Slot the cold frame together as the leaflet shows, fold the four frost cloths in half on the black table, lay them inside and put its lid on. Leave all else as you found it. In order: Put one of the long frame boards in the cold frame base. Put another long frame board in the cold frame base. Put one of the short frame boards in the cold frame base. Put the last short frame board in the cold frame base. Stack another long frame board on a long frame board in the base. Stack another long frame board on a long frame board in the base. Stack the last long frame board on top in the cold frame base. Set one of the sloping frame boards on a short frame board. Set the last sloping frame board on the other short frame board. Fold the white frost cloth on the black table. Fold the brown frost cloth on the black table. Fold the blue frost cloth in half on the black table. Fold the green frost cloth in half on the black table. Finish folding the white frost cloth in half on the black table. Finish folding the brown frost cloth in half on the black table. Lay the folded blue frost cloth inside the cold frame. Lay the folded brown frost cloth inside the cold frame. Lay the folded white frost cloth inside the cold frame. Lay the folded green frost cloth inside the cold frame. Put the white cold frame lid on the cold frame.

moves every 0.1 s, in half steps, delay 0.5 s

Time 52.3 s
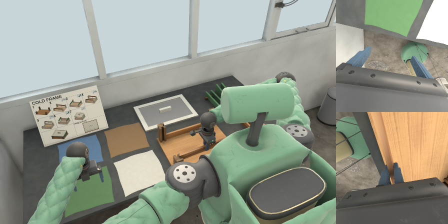C540 R547790511502600501462500592011e659711559 L402756428501600500592499538110e401699301

R502504499
R502506499
R502510499498500504500
R502514499
R502516499
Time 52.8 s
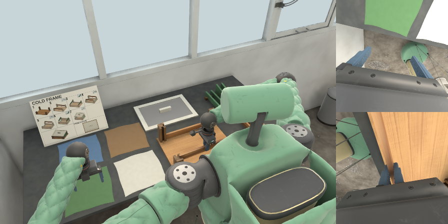C540 R547791511500600500462500592011e660712559 L402756428501600500592500538110e401699301

R502516499
R502516499
hold
hold
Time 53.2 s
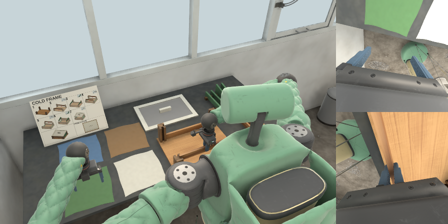C540 R546792510497600499462500592011e662713558 L402756428501600500592499538110e401699301

hold
R503504500502500496500
R503506500
R503508500503500493500
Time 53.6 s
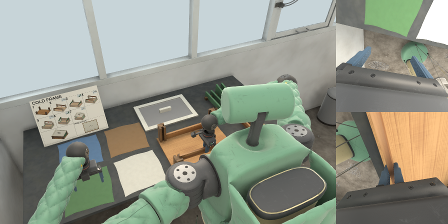C540 R546795510497600499462500592012e662715558 L402756428501600500592500538110e401699301

R504512499e479500505
R504516499502500496500
R503520500
R503524500
